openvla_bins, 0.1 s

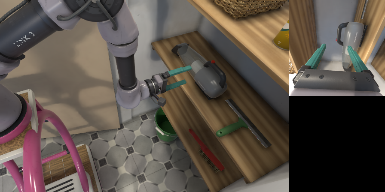R 167 -83 722, 91 -32 27, -4 57 82, 75. Camera 1069, 5 -57 -82

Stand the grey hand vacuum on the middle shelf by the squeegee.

128 128 128 128 128 128 255
